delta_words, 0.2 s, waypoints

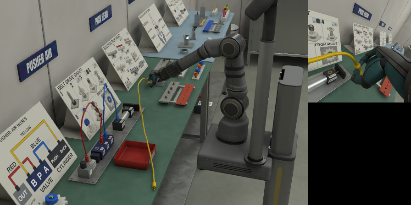R -40 848 1924, -49 86 15, -13 -24 96, 4, tips 16 27 91, 16 49 92, 5 38 53. Camera 1058, -1 44 90, 100 2 0

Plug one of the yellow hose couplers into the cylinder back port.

R left 25 down 13 away 20 tipnear 6 cw 4 tipleft 10 close 4t502522485i505478483m500500501
